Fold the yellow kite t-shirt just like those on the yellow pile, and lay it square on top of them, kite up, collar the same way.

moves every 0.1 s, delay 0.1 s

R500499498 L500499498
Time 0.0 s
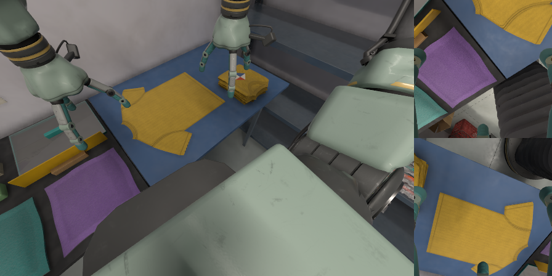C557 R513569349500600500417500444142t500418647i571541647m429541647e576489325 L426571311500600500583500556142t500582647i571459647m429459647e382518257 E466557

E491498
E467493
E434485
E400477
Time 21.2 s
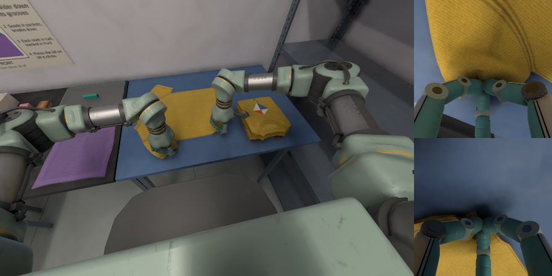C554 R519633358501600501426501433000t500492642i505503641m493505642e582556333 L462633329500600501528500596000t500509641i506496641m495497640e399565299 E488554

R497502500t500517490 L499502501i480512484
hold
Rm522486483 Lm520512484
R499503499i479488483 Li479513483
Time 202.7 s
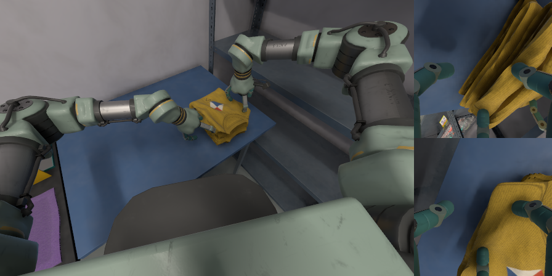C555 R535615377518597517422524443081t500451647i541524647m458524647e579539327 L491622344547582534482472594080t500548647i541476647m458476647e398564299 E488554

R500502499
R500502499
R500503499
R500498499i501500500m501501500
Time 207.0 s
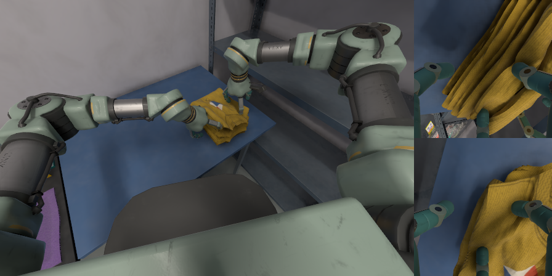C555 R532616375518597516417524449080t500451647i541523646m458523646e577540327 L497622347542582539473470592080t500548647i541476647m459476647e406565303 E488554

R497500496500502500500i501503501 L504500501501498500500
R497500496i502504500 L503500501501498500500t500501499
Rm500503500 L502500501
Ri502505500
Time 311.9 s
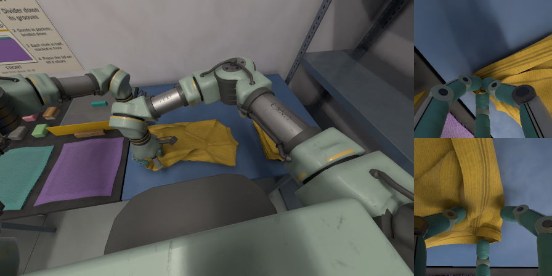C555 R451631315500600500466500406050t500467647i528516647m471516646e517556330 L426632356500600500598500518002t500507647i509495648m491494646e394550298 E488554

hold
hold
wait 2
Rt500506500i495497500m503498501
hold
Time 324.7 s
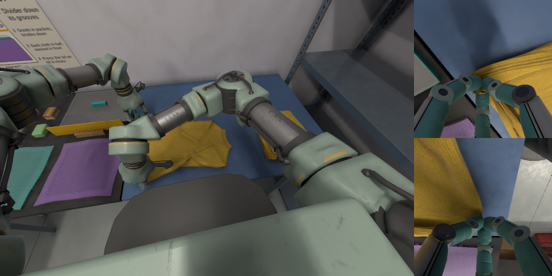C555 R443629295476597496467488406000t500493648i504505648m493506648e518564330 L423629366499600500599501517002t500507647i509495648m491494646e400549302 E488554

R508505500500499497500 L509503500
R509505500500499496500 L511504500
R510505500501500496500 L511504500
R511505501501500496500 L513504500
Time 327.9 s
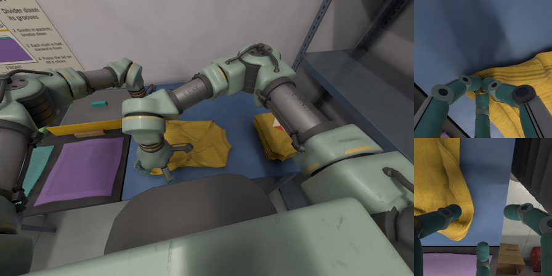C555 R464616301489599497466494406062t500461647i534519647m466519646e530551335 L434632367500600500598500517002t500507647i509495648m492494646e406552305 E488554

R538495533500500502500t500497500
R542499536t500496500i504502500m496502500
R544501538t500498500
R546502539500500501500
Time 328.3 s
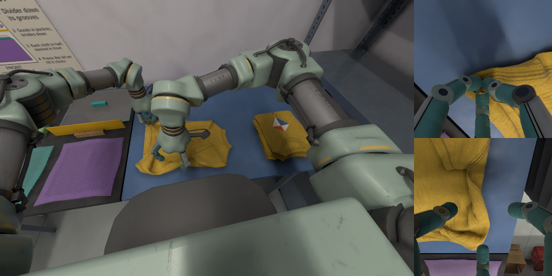C555 R473614310487599497466493406071t500456647i537522646m462522646e546549337 L434632367500600500598500517002t500507647i509495648m492494646e406552305 E488554

R546501539500500501500
R545501538500500502500
R543501537
R541503535
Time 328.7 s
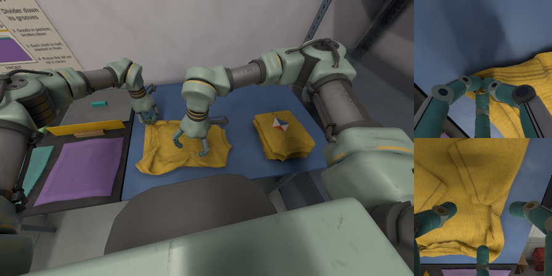C555 R488615323486599497466492406074t500455647i539522646m461522646e564549337 L434632367500600500598500517002t500507647i509495648m492494646e406552305 E488554

R538505532500500501500
R533508529500500501500
R529512525500500502500
R525516521
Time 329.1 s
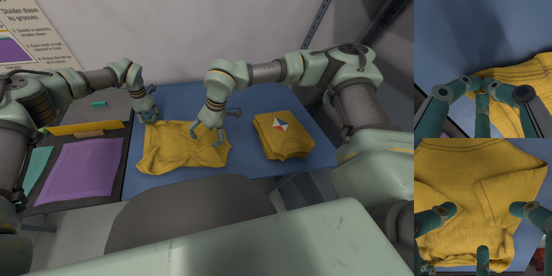C555 R501617335484599496467491406074t500455647i539522646m461522646e579550334 L434632367500600500598500517002t500507647i509495648m492494646e406552305 E488554

R521520518
R517522515500500501500
R514523512500500501500
R510522509
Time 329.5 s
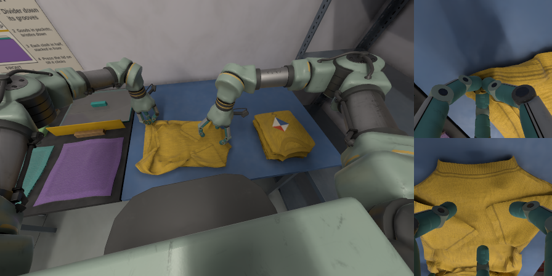C555 R508624341482598496467490406074t500455647i539522646m461522646e585553331 L434632367500600500598500517002t500507647i509495648m492494646e406552305 E488554

R508520507500500501500
R505513504
hold
hold
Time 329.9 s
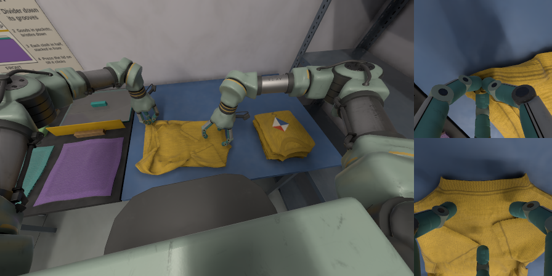C555 R510630344481598496467490406074t500455647i539522646m461522646e588558330 L434632367500600500598500517002t500507647i509495648m492494646e406552305 E488554

hold
R500499499
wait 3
R499498499 L499499498
hold
hold
R499500499
R499502499
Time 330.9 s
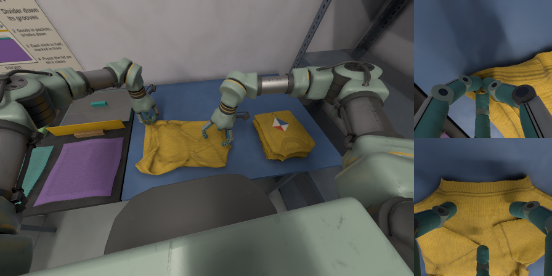C555 R510630344481598496467490406074t500455647i539522646m461522646e588558330 L434632367500600500598500517002t500507647i509495648m492494646e406552305 E488554

R500504499
R500504499
R500504499
R500503498
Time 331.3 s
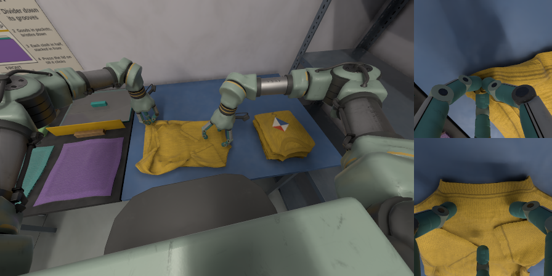C555 R510632344481598496467490406074t500455647i539522646m461522646e588559330 L434632367500600500598500517002t500507647i509495648m492494646e406552305 E488554

R500503498
R500502499
R500502499
R499502499
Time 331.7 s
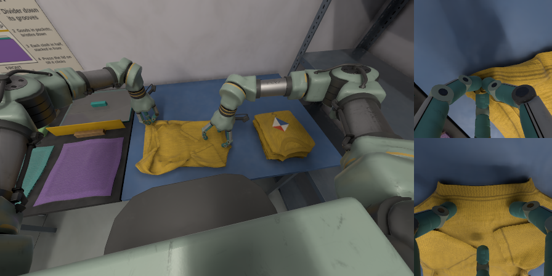C555 R510633344481598496467490406074t500455647i539522646m461522646e588560330 L434632367500600500598500517002t500507647i509495648m492494646e406552305 E488554

hold
R500501499
R500501499
R500501499
R500501499
R500499499
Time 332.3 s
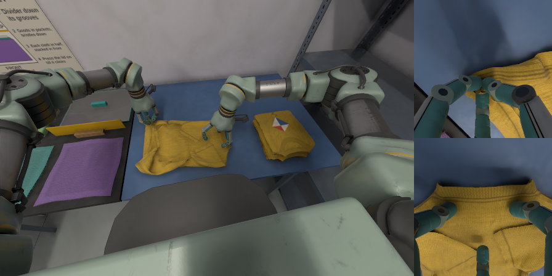C555 R510634344481598496467490406074t500455647i539522646m461522646e587560330 L433632367500600500598500517002t500507647i509495648m492494646e406552305 E488554

hold
Rt500499500
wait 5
R502499499
R504499499i500501501
R506499500
R508499500
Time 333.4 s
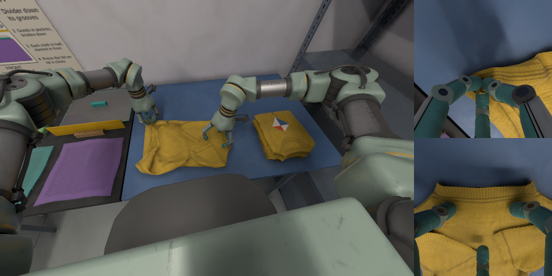C555 R510634344481598496467490406074t500455646i539523647m461522646e588560330 L434632367500600500598500517002t500507647i509495648m492494646e406552305 E488554

R509499501
R511500501
R512500501t500499501i501499500
R513499501
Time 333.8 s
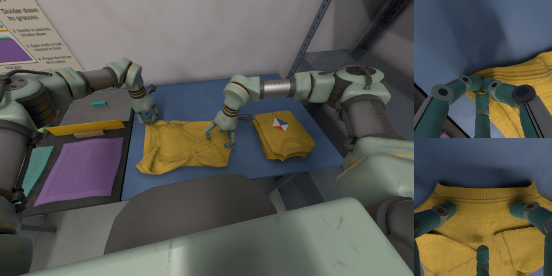C555 R513634345481598496467490406074t500455646i538523647m461522646e590560329 L434632367500600500598500517002t500507647i509495648m492494646e406552305 E488554

R513499501
R513500501t500499500i502499499
R512500501
R512500501
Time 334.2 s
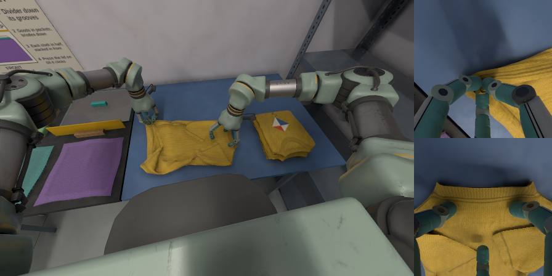C555 R518634346481598496467490406074t500455647i539522647m461522646e594560327 L433632367500600500598500517002t500507647i509495648m492494646e406552305 E488554

R511500501
R511499500
R509499500t500499500
R507500500
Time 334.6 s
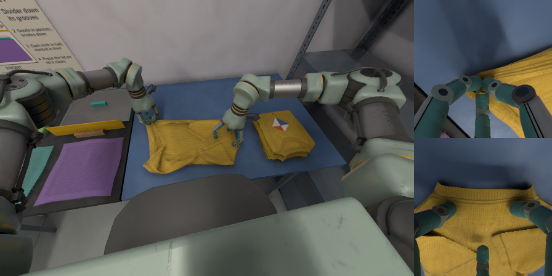C555 R521634346481598496467490406074t500455647i540522646m461522646e596559326 L433632367500600500598500517002t500507647i509495648m492494646e406552305 E488554

Ri500500501
hold
R501499499
hold
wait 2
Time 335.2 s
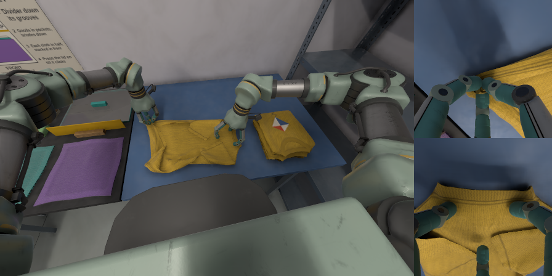C555 R523634346481598496467490406074t500455647i539522647m461522646e598559325 L434632367500600500598500517002t500507647i509495648m491494646e406552305 E488554

hold
hold
Ri501500500
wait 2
Lt500475483i467519472m530518475
L499499498t500484489i477513483m521513485
L498499499t500503497i497502495m502502496
Ri501500499 L496499499t500504500i501499499m499500500
L495499500t500513500i509493499m491494500
L493499500t500509501i507494500m494495501
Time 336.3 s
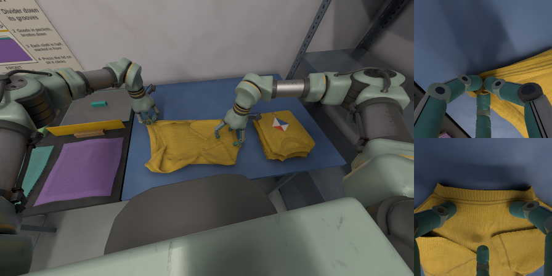C555 R523634346481598496467490406074t500455647i539522646m461522646e598559325 L433632367500600500598500517007t500511646i510495646m490495646e405552305 E488554

L490499500t500512500i511493500m488492501
Rt500499500i500500501 L488498500t500503500i504498501m495497501
L485498500t500507500i507497500m493496500
L483497500t500504500i504498500m497498500
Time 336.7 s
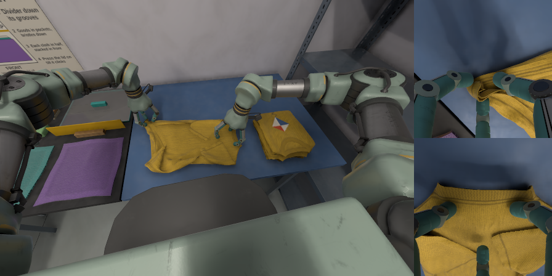C555 R523634346481598496467490406074t500455647i539522646m461522646e598559325 L430632368500600500598500517030t500523647i519489647m480488647e404552305 E488554

L481496500t500507500i506497500m494497500
L480495500t500504500m497498500
L480492500t500505500i504497500m496498500
L482489500i503498500
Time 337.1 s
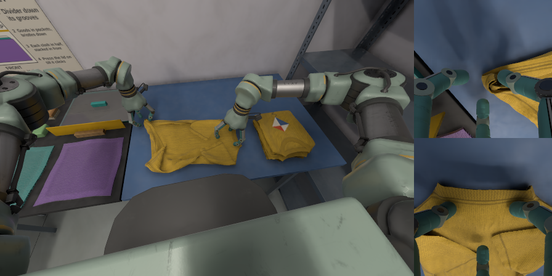C555 R523634346481598496467490406074t500455647i539522647m461522646e598559325 L424632368500600500598500517042t500530647i525486647m475485647e402552304 E488554

L486484499
L491480498
L495477497
L498476496
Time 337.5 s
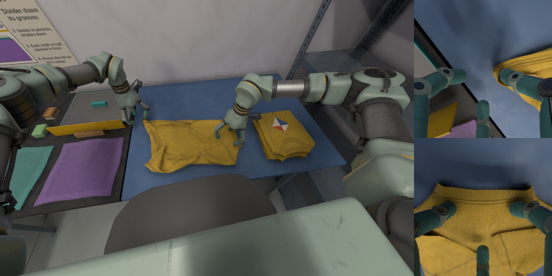C555 R523634346481598496467490406074t500455647i539522647m461522646e598559325 L420628368500600500598500517047t500532647i528484647m473484647e400549302 E488554

L501476496
Ri500500499 L504478495
L506482495
L507486495
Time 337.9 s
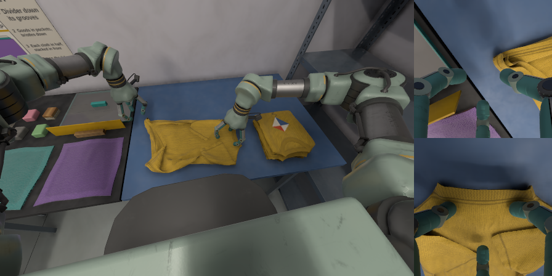C555 R523634346481598496467490406074t500455647i539522646m461522646e598559325 L420620367500600500598500517048t500532647i528484647m473484647e399545301 E488554

L505491496
Ri500500501
hold
hold
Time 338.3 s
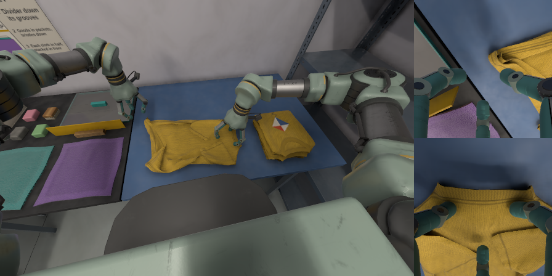C555 R523634346481598496467490406074t500455647i539522646m461522646e598559325 L421617367500600500598500517048t500532647i528484647m473484647e399542301 E488554

L502498492t500499500
L503498486i499500500m501501500
L504497480m500501500
L504497477m501500500
L505497474t500499500i499501500
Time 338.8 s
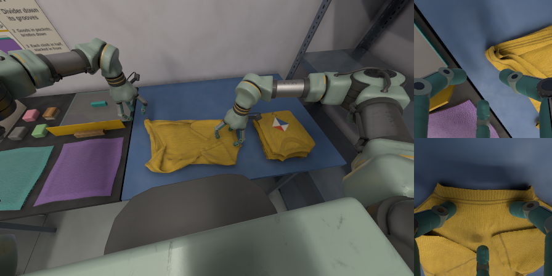C555 R523634346481598496467490406074t500455647i539522647m461522646e598559325 L422617364500600500598500517046t500531647i527484647m473485647e396542299 E488554

L505497472m501500500
Rt500500499 L507498469t500496499i495503499m505503499
L507498467t500499500i499500500m501501500
L507499466
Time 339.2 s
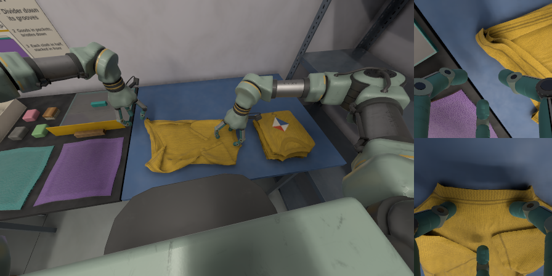C555 R523634346481598496467490406074t500455646i539522647m461522646e598559325 L424617355500600500598500517043t500530646i525485646m475485646e391540295 E488554

Rt500500501 L508499465i501500500
Ri500501500 L508500464
L509501464m501500500
L509503464t500499500m499500500
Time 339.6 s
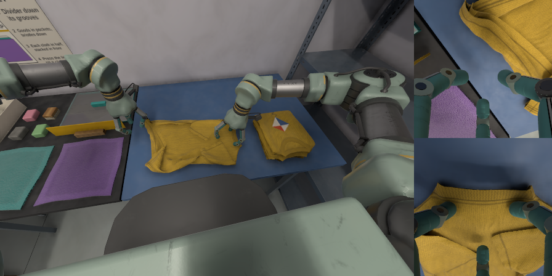C555 R523634346481598496467490406074t500455646i539522647m461522646e598559325 L426617346500600500598500517042t500529646i525485646m475486646e385539290 E488554

Ri501500499 L509505464m501500500
L510506464t500496499i495502499m505503499
L510507465t500499500i499500500m501500500
L510508466t500497499i497502499m503502499
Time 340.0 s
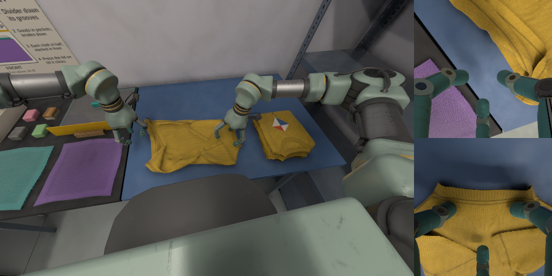C555 R523634347481598496467490406074t500455647i539523646m461522646e598559325 L429618335500600500598500517041t500529646i525486646m476486646e381539286 E488554

Ri500500501 L509509468t500501500i501500500m499500500
L509509469t500501501i501500501m499499501
L509509471t500501501m499500501
L509508473t500497499i496502499m504502499
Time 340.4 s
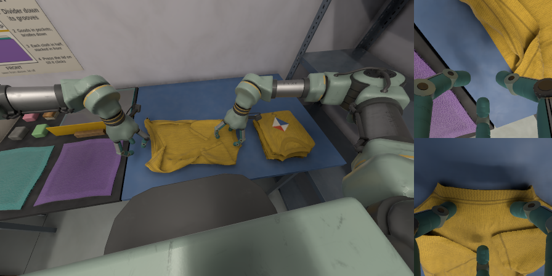C555 R523634347481598496467490406074t500455647i539523647m461522646e598559325 L433621324500600500598500517037t500527646i523487646m478487646e378541284 E488554

L508508475t500499500i499500500m501501500
L507507478m499500500
L506506481
L504504487
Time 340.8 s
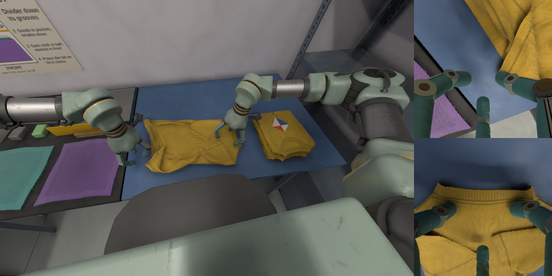C555 R523634347481598496467490406074t500455647i539523647m461522646e598559325 L435624316500600500598500517035t500526646i522487646m478488646e377543283 E488554

hold
hold
Ri500499500
hold
